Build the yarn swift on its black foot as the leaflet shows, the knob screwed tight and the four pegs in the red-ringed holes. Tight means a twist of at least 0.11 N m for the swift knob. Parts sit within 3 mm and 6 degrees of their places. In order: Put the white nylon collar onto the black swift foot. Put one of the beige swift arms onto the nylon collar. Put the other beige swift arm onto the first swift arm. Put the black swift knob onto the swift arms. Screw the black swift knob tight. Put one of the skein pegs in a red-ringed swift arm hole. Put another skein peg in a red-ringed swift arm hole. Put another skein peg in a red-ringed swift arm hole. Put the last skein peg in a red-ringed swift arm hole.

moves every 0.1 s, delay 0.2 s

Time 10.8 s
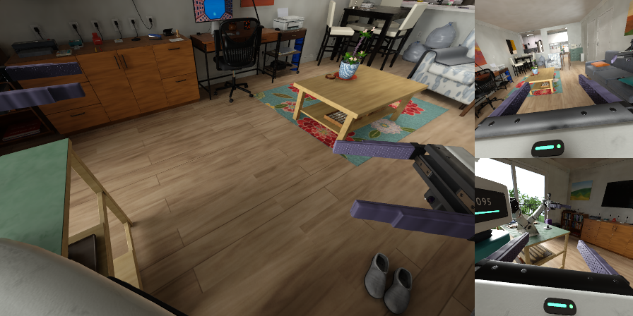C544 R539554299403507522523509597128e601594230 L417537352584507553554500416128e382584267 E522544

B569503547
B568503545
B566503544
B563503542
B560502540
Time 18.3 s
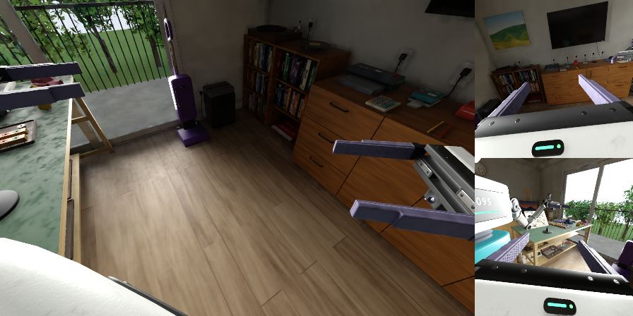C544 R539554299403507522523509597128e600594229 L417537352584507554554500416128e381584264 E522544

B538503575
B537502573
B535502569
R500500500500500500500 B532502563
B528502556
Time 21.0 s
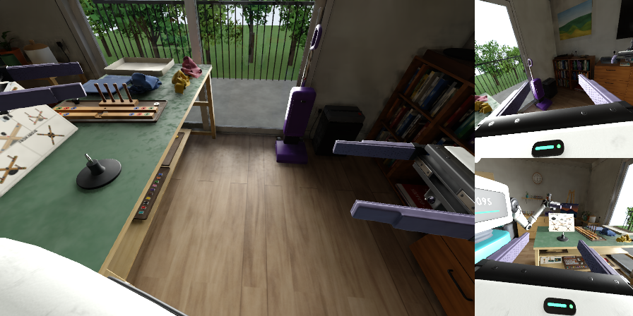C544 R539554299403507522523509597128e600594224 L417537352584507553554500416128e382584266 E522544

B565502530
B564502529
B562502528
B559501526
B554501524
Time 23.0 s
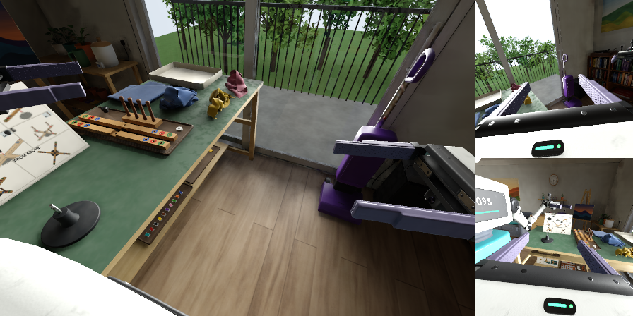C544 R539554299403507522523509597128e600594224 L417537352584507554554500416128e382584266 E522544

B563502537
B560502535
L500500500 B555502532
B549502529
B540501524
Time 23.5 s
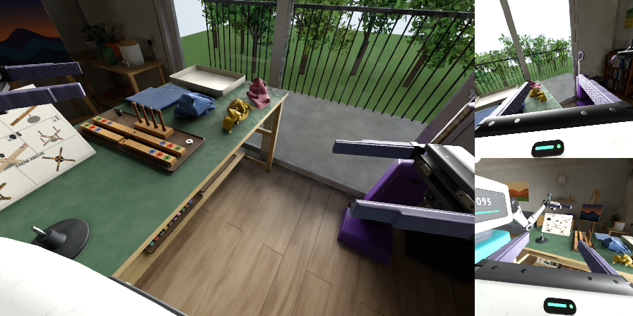C544 R539554299403507522523509597128e599594224 L417537352584507553554500416128e382584265 E522544

B531500518
R501499498 L501499499 B520500512
B510500506
B507500506
B514500517
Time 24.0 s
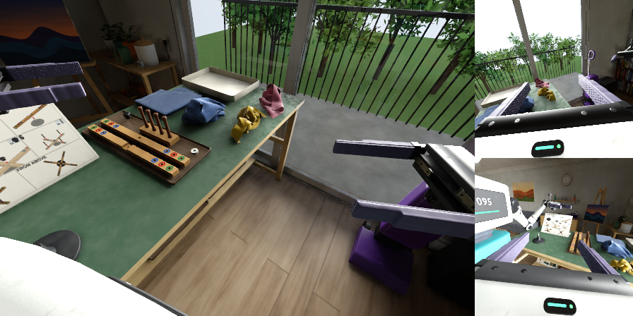C544 R539554299403507522523509597128e600594224 L417537352584507553553500415128e382584265 E522544

R500501501 B528501532
L499502502 B542502546
R499501503 B552503556
B558503563
B560503566
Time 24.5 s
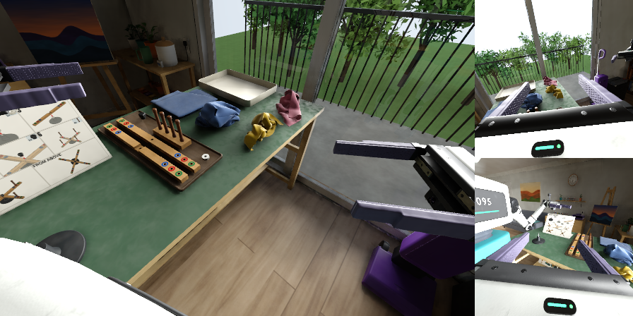C544 R539554299403507522523509597128e600594224 L417537352584507554554500416128e382584266 E522544

L499500500 B559503565
B555503561
B548503553
L500500500 B538502542
B525501529
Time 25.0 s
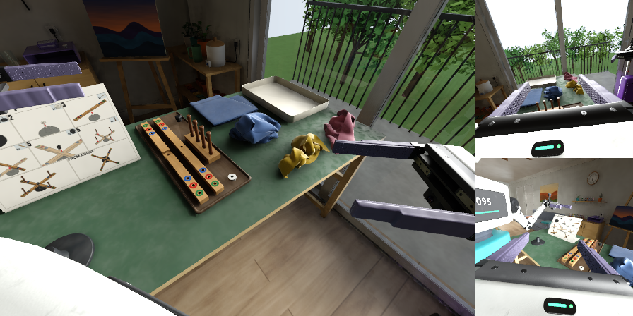C544 R539554299403507522523509597128e599594224 L417537351584507553554500416128e382584265 E522544

L501499499 B511500514
R501499497 B504500508
L501499498 B507500518
R500500501 L500500500 B514501535
R499501503 B521501550
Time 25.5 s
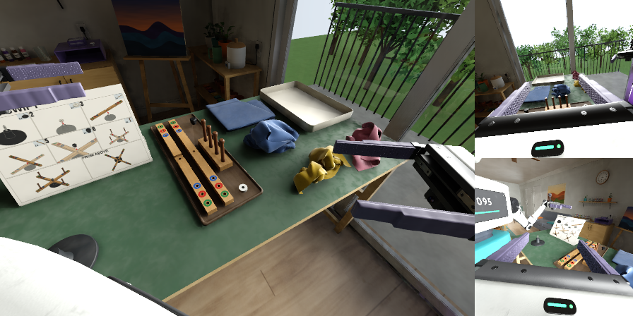C544 R540553299403507522523509597128e600594225 L417537352584507553553501415128e382584266 E522544

B526501560
R499500500 L499500500 B528501565
B527501564
B524501559
B520501549
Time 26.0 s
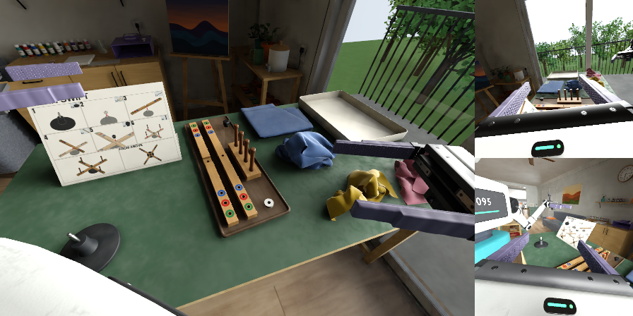C544 R539554299403507522523509597128e600594224 L417537352584507553554500416128e382584265 E522544

B515501536
L501500500 B508501519
R501500499
L502499499
hold
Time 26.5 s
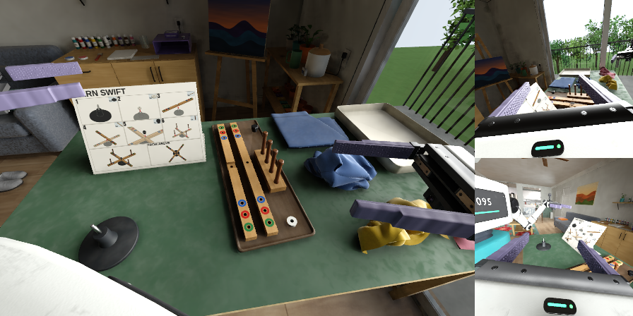C544 R539554299403507522523509597128e600594224 L417537352584507553553500416128e382584266 E522544

hold
hold
hold
R499504502497504497460
R498508504493508493460
R498510505491511491460
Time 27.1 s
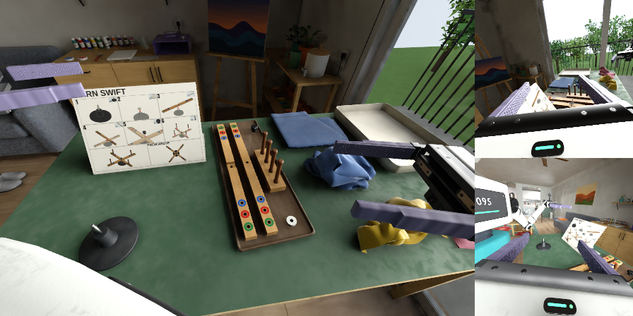C544 R539554299403508523524510597128e600594223 L418537352584507553553500416128e382584266 E522544

R499512505491512491460
R499513505491511491460
R499512505491511490471
R499512504490512490500
R500512504490512490500
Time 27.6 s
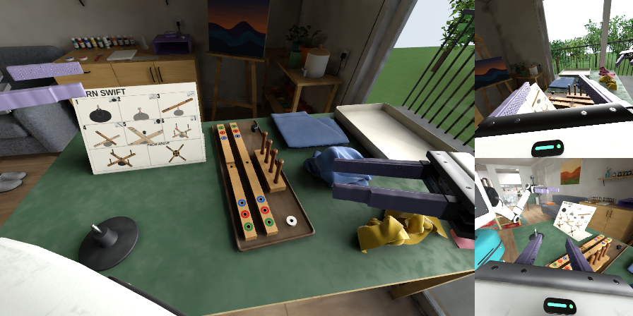C544 R538560302413529539545520587044e607589219 L418537352584507553553500416128e382584266 E522544

R500512504491511490500
R500512503491511490500
R501512502491512491500
R501512502491512491500
R501512502490511490500
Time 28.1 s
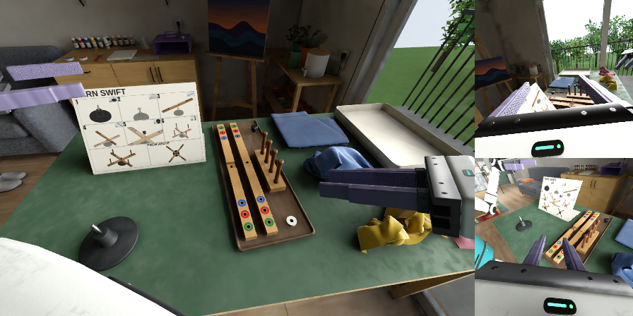C544 R538567304431553549568523570044e613581222 L418537352584507553554500416128e382584266 E522544

R501512503490511490500
R502512502490512490500
R502511501491512491500
R501511501491511491500
R501511501490511490500
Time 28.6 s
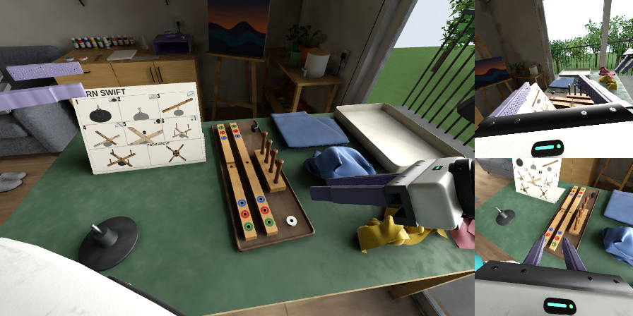C544 R539574305454573551585520548044e613573235 L418537352584507553554500416128e382584266 E522544

R502511501490511490500e490482529
R502511500491512490500e493477526
R502510499491512490500e494473524
R502509500491511491500e491474523
R501509500491510492500e492475520
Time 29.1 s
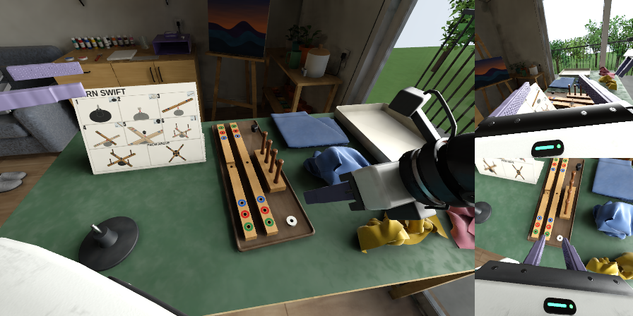C544 R540580305480588544596510525044e608562250 L418537352584507553554500416128e382584266 E522544

R501508499493508493500e492478516
R501504499496505496500e495486509
hold
hold
hold
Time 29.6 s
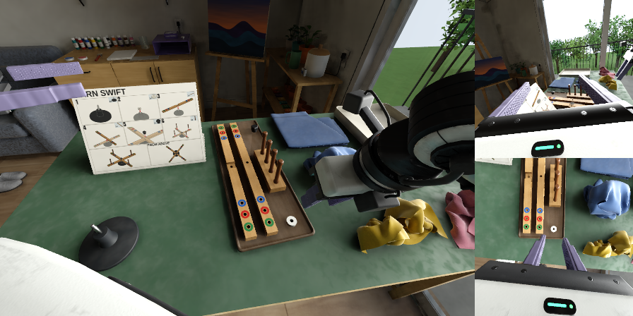C544 R541584305497594534600500509044e605553257 L418537352584507553554500416128e382584266 E522544

R499499507500501500500e500492502
R498500514500502500500e500484504
R498515522500504500500e499485504
R498531526499505500500e495499505
R498541524499506500500e491514505
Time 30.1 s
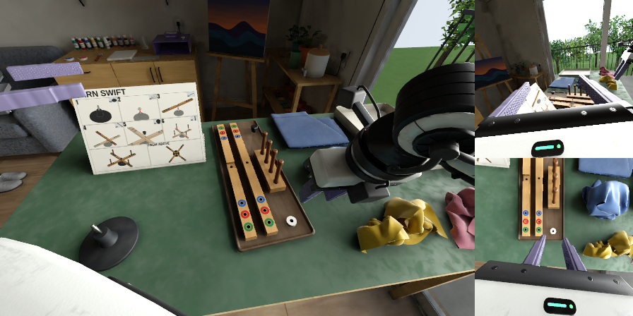C544 R540586311498594534600500506044e605548258 L418537352584507553554500416128e382585266 E522544

R498546518500506500500
R499543512501506501500
R500538506500505501500
R500529502500503500500
R499520501501502500500
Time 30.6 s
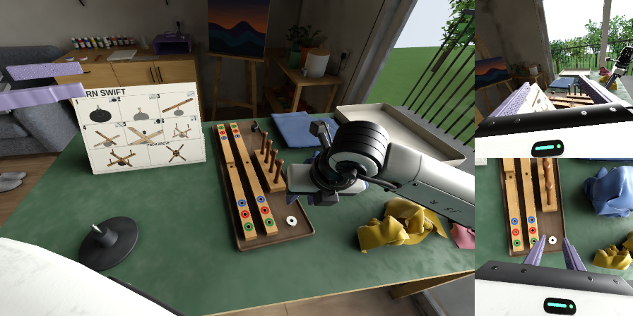C544 R540609320502595532600500495044e601557259 L418537352584507553554500416128e382584266 E522544

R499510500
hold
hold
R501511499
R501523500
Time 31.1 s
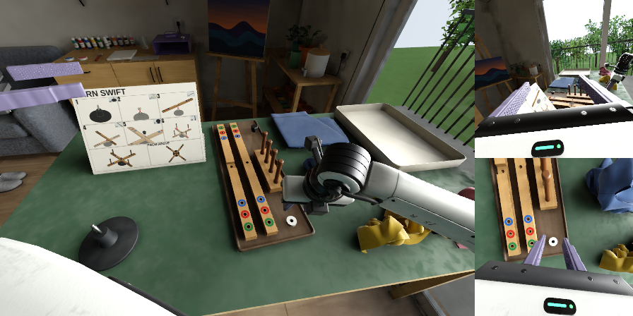C544 R539614320502594533600500493044e601560258 L418537352584507553553500416128e382584266 E522544

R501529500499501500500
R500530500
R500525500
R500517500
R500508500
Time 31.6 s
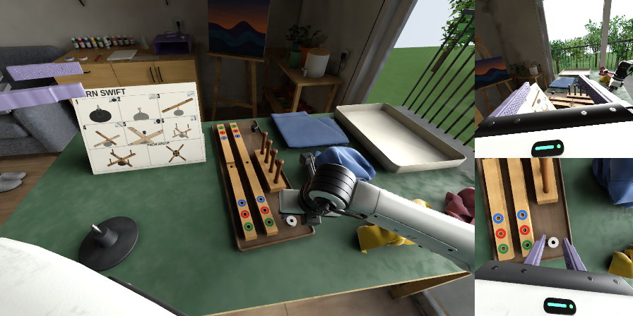C544 R540629320503595532600500492044e600567256 L418537352584507553554500416128e382584266 E522544

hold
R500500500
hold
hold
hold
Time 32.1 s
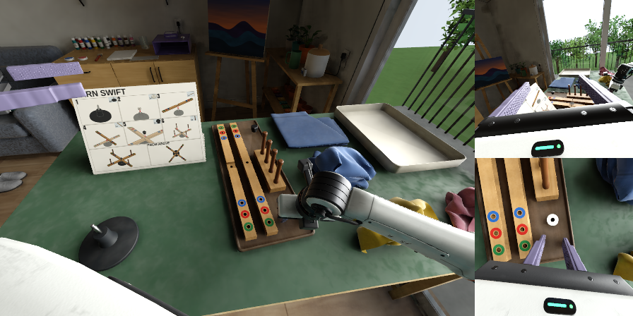C544 R540631320502595532600500492044e600568255 L418537352584507553553500416128e382584266 E522544

R500491502
R499484506
R497486516
R497494525
R497503524
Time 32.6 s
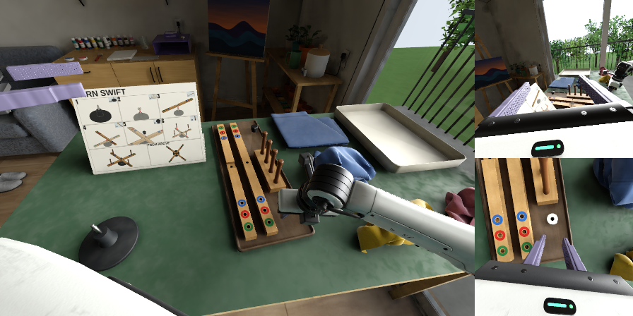C544 R539626323503595532600500492044e598565258 L418537352584507553554500416128e382584266 E522544

R498508517
R500511509
R500512503
R500508500501500500500
hold
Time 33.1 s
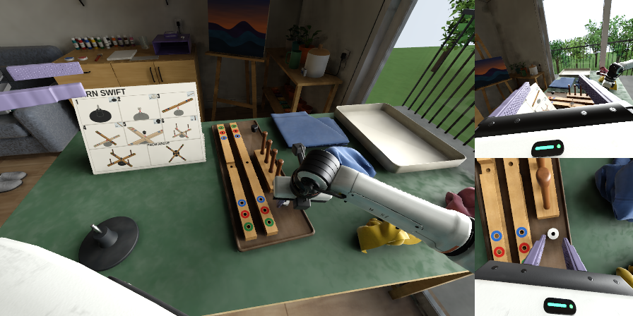C544 R538630331503595532600500492044e594566261 L418537352584507553554500416128e382584266 E522544

hold
hold
R499497507
R499494513
R499498513
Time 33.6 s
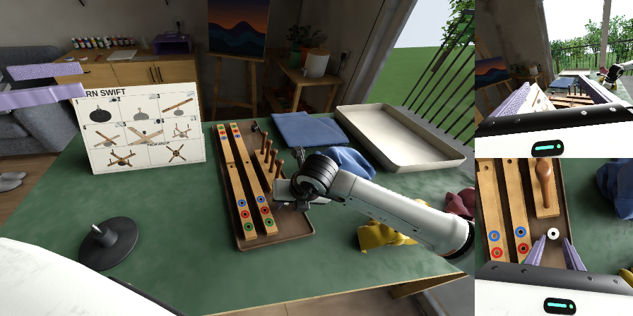C544 R538630332503595533600500492044e593566261 L418537352584507553553500416128e382584266 E522544

R499504510
R499504506
hold
hold
R500500500
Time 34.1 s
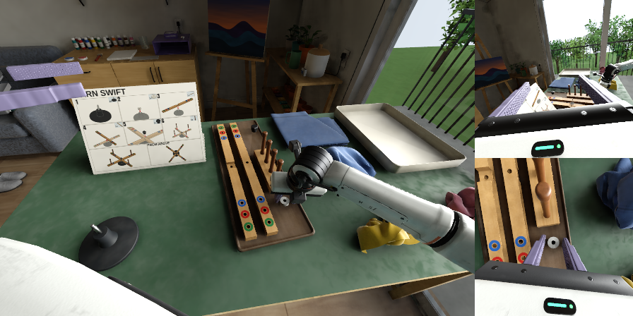C544 R538631337503595532600500492044e591566263 L418537352584507553554500416128e382584266 E522544

R500500500500499500460
R500500500500500500460
R500500500500500500460
hold
R500500500500500500460
hold
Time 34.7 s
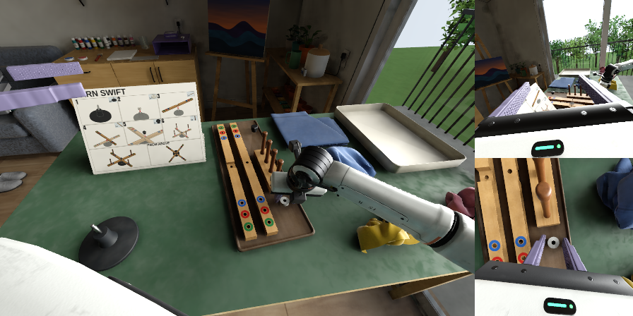C544 R538631337502595532600500493030e591566263 L418537352584507553553500416128e382584266 E522544

hold
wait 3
R500490499 L489500494500496500500
R501479495 L476500487500492500500
R503474481 L465500480500489500500
R505476467 L458500475500486500500
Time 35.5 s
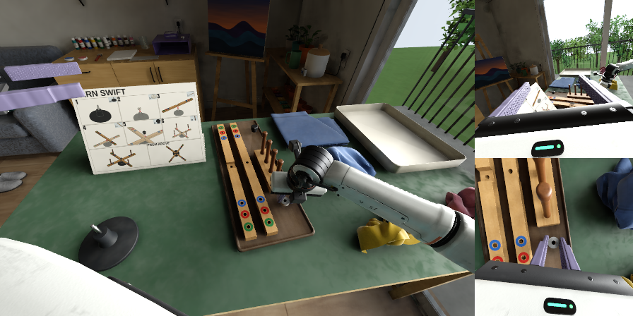C544 R538628336502594533600500493028e592564263 L414537350582507557557500418128e382586263 E522544

R506481461 L455500471500485500500
R506486461 L455500470500485500500
R505492470 L456500469500485500500
R504496480 L457500467500485500500
R502498489 L458500466499485500500
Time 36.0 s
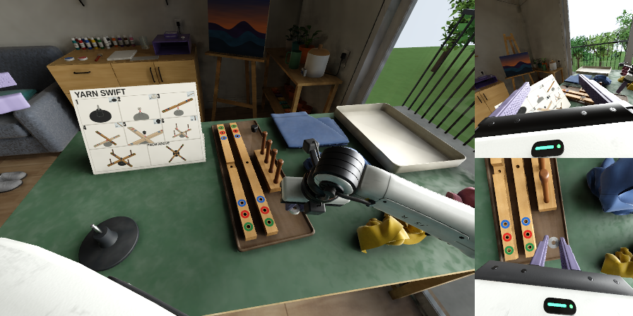C544 R540617319502594533600500493028e603562256 L390537335563507577577500437128e385591251 E522544

L459500465500485500500
L461500463500485500500
L462500461500485500500
L463500460500485500500e503498472
L464500459500485500500e505496466
